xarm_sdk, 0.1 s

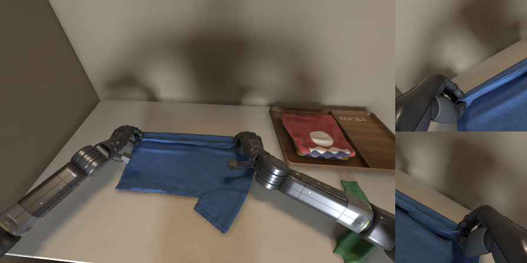R 551 -100 806, 47 23 -85, 87 5 49, 0, tips 16 45 122, 22 59 126, 4 57 124, -12 51 122, -27 54 109. L 546 293 805, 48 -21 -85, -87 2 -49, 0, tips 17 -47 121, 21 -59 126, 4 -54 124, -12 -51 122, -28 -53 109. Base. Head 6 41. Camera 119 9 1330, 69 7 -72, 10 -100 -1
right.set_servo_cartesian([551.4, -100.1, 806.1, 150.1, -9.9, 99.1])
right.set_gripper_position(0)
right.move_thumb(15.8, 44.9, 121.8)
right.move_index(21.7, 59.0, 126.2)
right.move_middle(4.0, 57.0, 124.3)
right.move_ring(-12.0, 51.5, 122.0)
right.move_little(-27.2, 54.0, 109.2)
left.set_servo_cartesian([545.5, 292.6, 804.9, -149.9, -10.2, -97.2])
left.set_gripper_position(0)
left.move_thumb(16.6, -47.0, 121.3)
left.move_index(20.6, -58.8, 125.9)
left.move_middle(4.4, -54.0, 123.7)
left.move_ring(-12.5, -51.3, 121.8)
left.move_little(-27.9, -53.1, 109.3)
base.move(0.0, 0.0, 0.0)
head.move(5.6, 41.4)

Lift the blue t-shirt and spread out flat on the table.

right.set_servo_cartesian([547.2, -100.0, 805.1, 150.1, -9.9, 99.1])
right.move_thumb(17.4, 61.3, 114.4)
right.move_index(20.1, 42.9, 119.8)
right.move_middle(4.6, 52.6, 122.5)
right.move_ring(-12.0, 51.4, 122.0)
right.move_little(-27.1, 54.0, 109.2)
left.set_servo_cartesian([540.3, 292.6, 803.6, -150.0, -10.2, -97.2])
left.move_thumb(18.3, -62.3, 114.0)
left.move_index(20.6, -43.2, 119.5)
left.move_middle(4.1, -51.6, 122.6)
left.move_ring(-12.5, -51.2, 121.8)
base.move(-0.1, 0.0, 0.0)
head.move(5.7, 41.4)
